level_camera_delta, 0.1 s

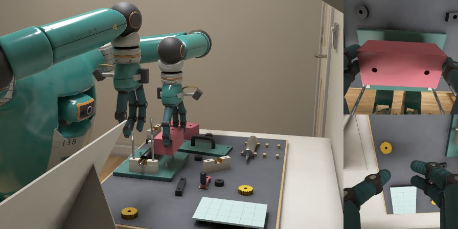R -97 276 886, 1 100 1, 30 -1 96, 26, tips 0 -22 146, 12 21 147, -12 21 147. L -4 369 1111, 0 100 1, -30 1 -96, 104, tips 0 62 146, 12 -59 147, -12 -59 147. Base. Camera 1285, -1 27 96, 100 2 0

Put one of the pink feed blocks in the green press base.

R500500500500500500501t500500500i500500500m500500500 L500512500500500500485t500469500i500525501m500524501 B500500500
